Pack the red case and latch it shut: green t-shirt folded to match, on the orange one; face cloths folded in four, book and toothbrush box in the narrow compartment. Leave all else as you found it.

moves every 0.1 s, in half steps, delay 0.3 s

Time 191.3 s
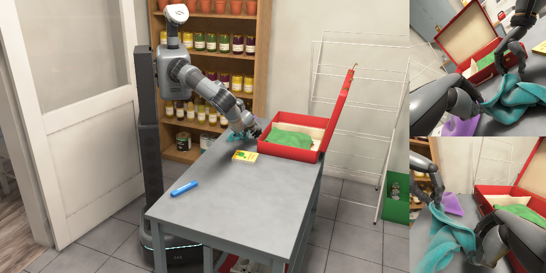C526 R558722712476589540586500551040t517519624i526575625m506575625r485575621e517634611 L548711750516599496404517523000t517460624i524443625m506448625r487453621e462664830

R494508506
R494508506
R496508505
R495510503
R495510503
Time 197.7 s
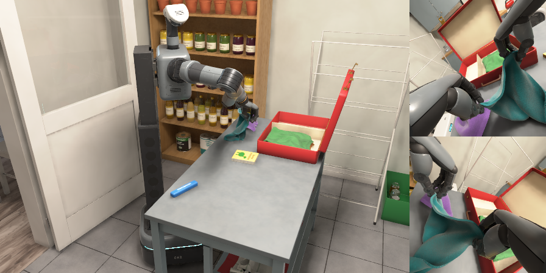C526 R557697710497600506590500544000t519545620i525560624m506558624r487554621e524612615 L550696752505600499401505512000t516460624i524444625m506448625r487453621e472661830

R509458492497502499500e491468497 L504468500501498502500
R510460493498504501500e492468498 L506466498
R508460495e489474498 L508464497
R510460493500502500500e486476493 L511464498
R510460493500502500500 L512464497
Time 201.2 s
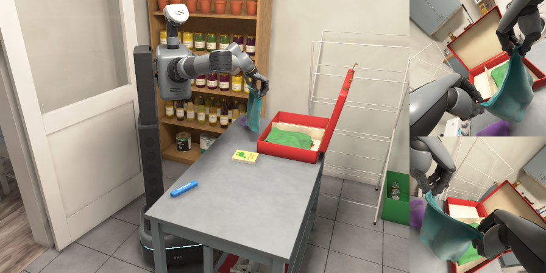C526 R568658703500600500593500535000t518545620i525560624m506558624r487554621e513590610 L563659748500600500401500514000t516461624i524444625m506449625r487453621e497650823

hold
hold
hold
hold
hold
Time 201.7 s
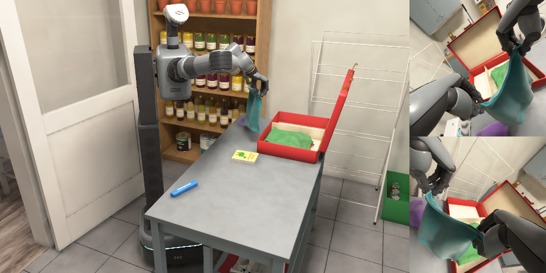C526 R568658703500600500593500535000t518545620i525559624m506558624r487554621e513590610 L563659748500600500401500514000t516461624i524444625m506449625r487453621e497650823

hold
hold
hold
hold
hold
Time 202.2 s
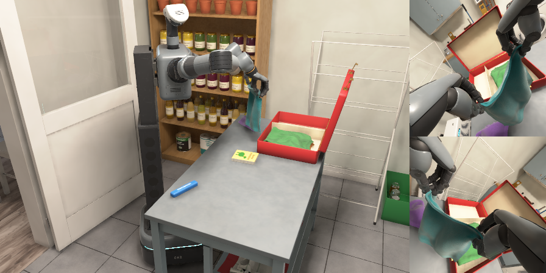C526 R568658703500600500593500535000t518545620i525560624m506558624r487554621e513590610 L563659748500600500401500514000t516461624i524444625m506449625r487453621e497650823

hold
hold
hold
hold
hold
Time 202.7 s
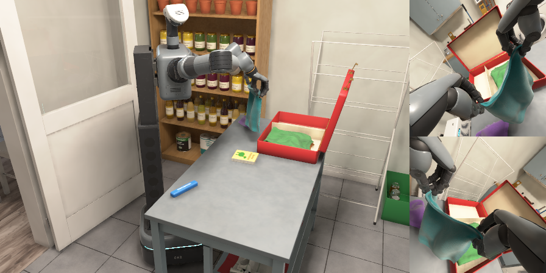C526 R568658703500600500593500535000t518545620i525560624m506558624r487554621e513590610 L563659748500600500401500514000t516461624i524444625m506449625r487453621e497650823

hold
hold
hold
hold
hold
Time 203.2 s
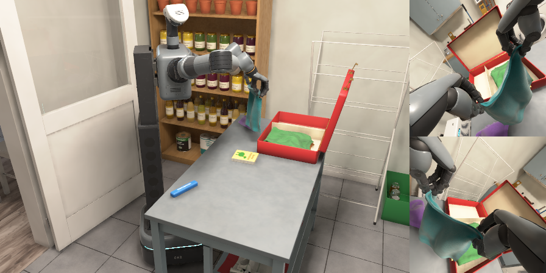C526 R568658703500600500593500535000t518545620i525560624m506558624r487554621e513590610 L563659748500600500401500514000t516461624i524444625m506449625r487453621e497650823

hold
hold
hold
hold
hold
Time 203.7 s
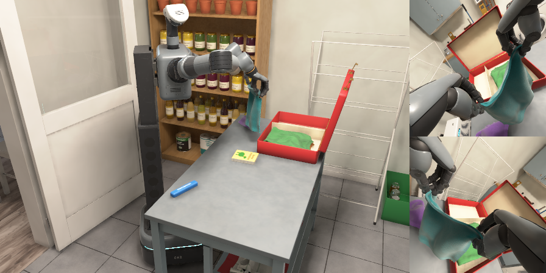C526 R568658703500600500593500535000t518545620i525560624m506558624r487554621e513590610 L563659748500600500401500514000t516461624i524444625m506449625r487453621e497650823

hold
hold
hold
hold
hold
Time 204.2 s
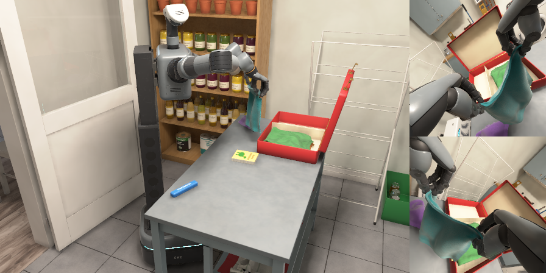C526 R568658703500600500593500535000t518545620i525560624m506558624r487554621e513590610 L563659748500600500401500514000t516461624i524444625m506449625r487453621e497650823

hold
B500500498
B500500492
B500500482
B500500471
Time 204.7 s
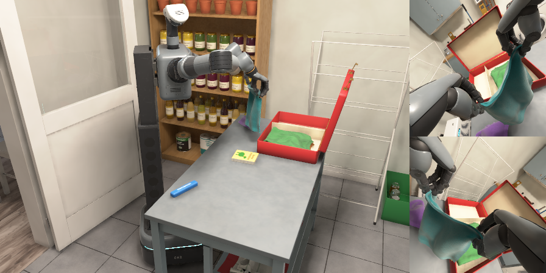C526 R568658703500600500593500535000t518545620i525560624m506558624r487554621e513590610 L563659748500600500401500514000t516461624i524444625m506449625r487453621e497650823

R500500496500502500500 L500500496 B500500461
B500500453
R498498497 B500500446
B500500439
L499498498 B500500433
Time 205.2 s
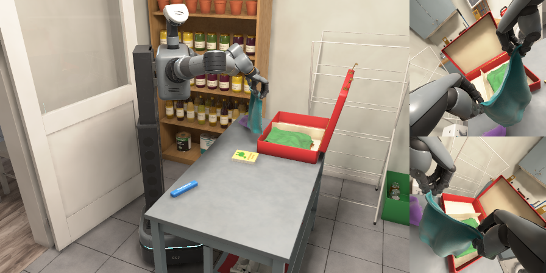C526 R566658694499600500596501528000t518545620i525559624m506558624r487554621e505590605 L565659739500600499402500521000t517460624i524444625m506449625r487453621e505650818

R499500498 B500500427
L499500498 B500500423
B500500420
B500500418
B500500417
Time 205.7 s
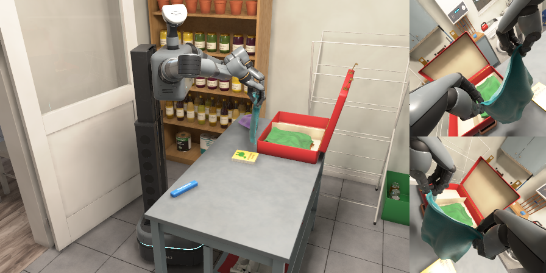C526 R558658666499600500600501505000t518545620i525559624m506558624r487554621e477590594 L567659710500600500410500543000t517460624i524444625m506449625r487453621e527650801

B500500418
B500500420
B500500423
Rt503519491i499483494 B500500427
B500500433
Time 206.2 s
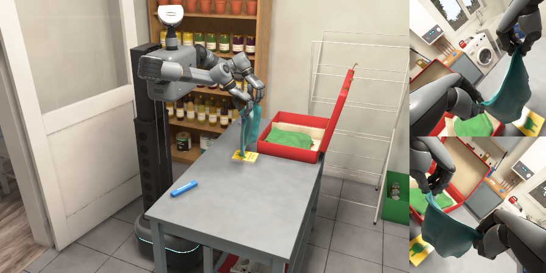C526 R537658633499600500597501475000t517545620i525559624m506558624r487554621e439590589 L559659673500600500427500568000t517460624i524444625m506449625r487453621e549650771

Rm500492497 B500500440
Rt503520490i499482493r500499500 B500500447
Rm500491496 B500500455
Rt504521490 B500500464
R501500502r500499500 L501500502 B500500474
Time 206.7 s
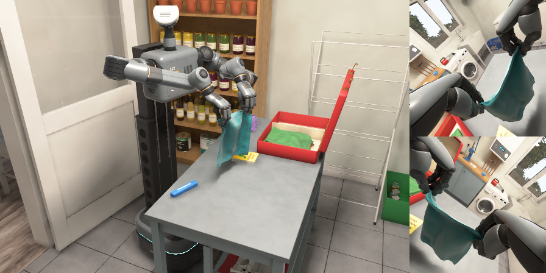C526 R512658611500600500587501450000t517545620i525559625m506558624r487554621e406590594 L543659643500600500447500585000t517460624i524444625m506449625r487453621e559650742

R504500502 B500500484
L504500502 B500500493
hold
L502500503
hold
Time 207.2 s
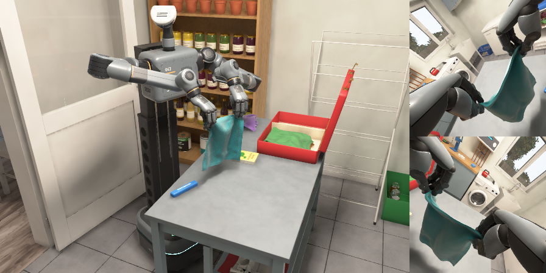C526 R499658603500600500580500440000t517545621i525558625m506557624r487552621e391590599 L533659632500600500458500591000t517460624i524444625m506449625r487453621e562650727

hold
hold
hold
hold
hold
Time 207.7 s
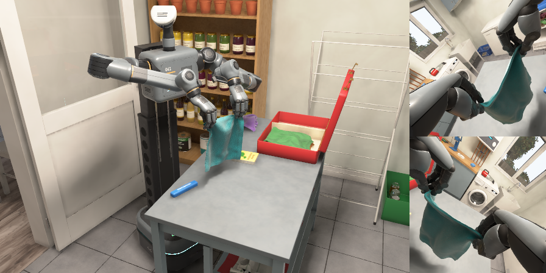C526 R499658603500600500580501440000t517545621i525558625m506557624r487552621e391590599 L534659632500600500458500591000t517460624i524444625m506449625r487453621e562650727

hold
hold
hold
hold
hold
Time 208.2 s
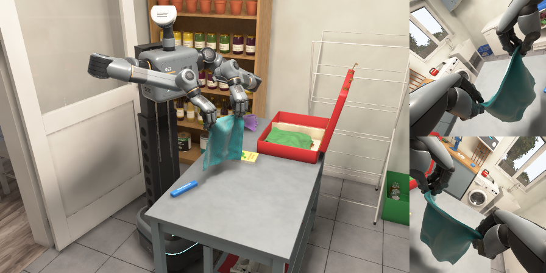C526 R499658603500600500580501440000t517545621i525558625m506557624r487552621e391590599 L534659632500600500458500591000t517460624i524444625m506449625r487453621e562650727

hold
hold
hold
hold
hold
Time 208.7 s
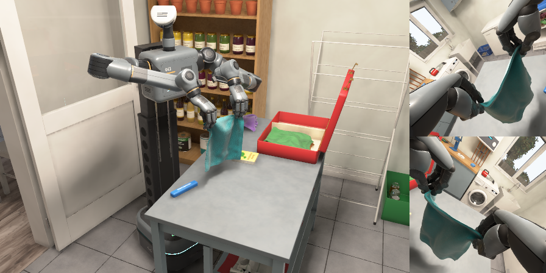C526 R499658603500600500580501440000t517545621i525558625m506557624r487552621e391590599 L534659632500600500458500591000t517460624i524444625m506449625r487453621e562650727

hold
hold
hold
hold
hold
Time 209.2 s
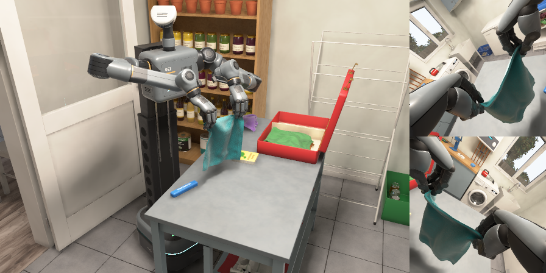C526 R499658603500600500580501440000t517545621i525558625m506557624r487552621e391590599 L534659632500600500458500591000t517460624i524444625m506449625r487453621e562650727

hold
hold
hold
hold
hold
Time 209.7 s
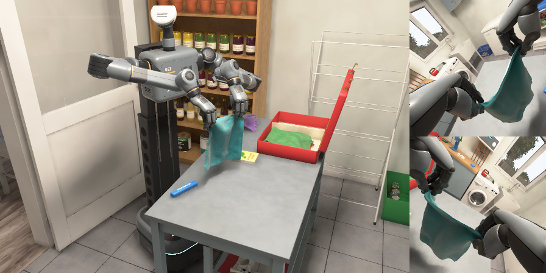C526 R499658603500600500580501440000t517545621i525558625m506557624r487552621e391590599 L534659632500600500458500591000t517460624i524444625m506449625r487453621e562650727

hold
hold
hold
R500502500 L500502500
R500512500e500512500 L500512500e500512500
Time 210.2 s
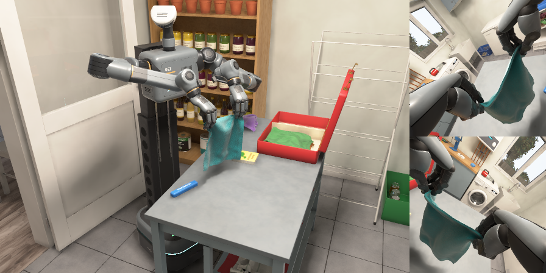C526 R499658603500600500580501440000t517545621i525558625m506557624r487552621e391590599 L534659632500600500458500591000t517460624i524444625m506449625r487453621e562650727

R500528500e500528500 L500528500e500528500
R500542500e500540500 L500542500e500540500
R500550500e502546499 L500550500e499546503
R500550500e502548499 L500550500e499546503
R498542501e500544500 L500542500e500544500
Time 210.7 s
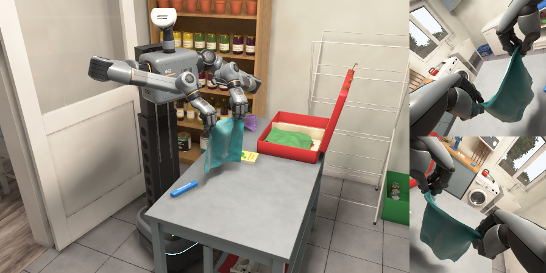C526 R499662603500600500580501440000t517545621i525558625m506557624r487552621e391593599 L534663632500600500458500591000t517460624i524444625m506449625r487453621e562653727

R500528500e497536502 L500528500e502536496
Le502520496
hold
L498498501
hold
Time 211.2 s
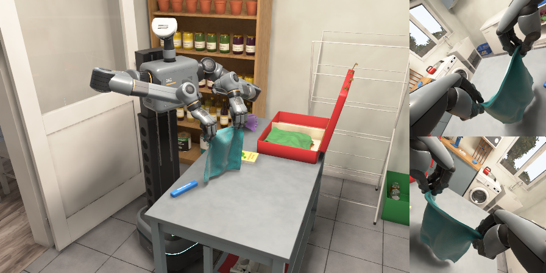C526 R499673603499600500580501440000t517545621i525558625m506557624r487552621e391605599 L534674632500600500458500591000t517460624i524444625m506449625r487453621e562665727

hold
hold
hold
hold
hold
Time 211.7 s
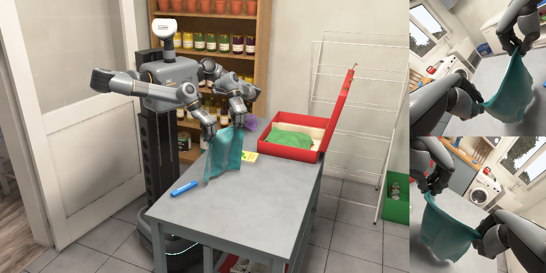C526 R499673603500600500580501440000t517545621i525558625m506557624r487552621e391605599 L534674632500600500458500591000t517460624i524444625m506449625r487453621e562665727

R504504495500504500500 L507504496500496500500
R507508488500510500500 L512506490500492500500
R510510482500510500500 L516510485500490500500
R511512481499510498500 L517512482500490500500
R513514480 L516514480500494500500
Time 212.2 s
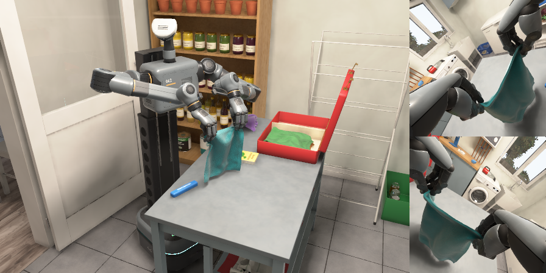C526 R499673603500600500578501438000t517545621i525558625m506557624r487552621e392605599 L534674631500600500456500590000t517460624i524444625m506449625r487453621e562665727

R515516479500504500500 L517514479500496500500
R517518475 L521518477
R519522474 L521522474
R521524470501500502500 L525526472503500501500
R524528468502500503500 L525528469
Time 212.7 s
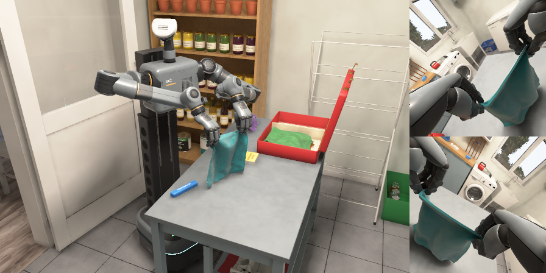C526 R503677597500600500574500433000t517545621i525558625m506557624r487552621e396607597 L539678626500600500450500587000t517460624i524444625m506449625r487453621e561666724

R528530465502500503500e537508491 L526530467503500501500
R528532465502500503500e535508492 L527532464504500502500
R528530465e535514492 L528532465504500502500
R524532468503502501500e533516493 L524530468
R525530469503502501500 L524528468501500502500
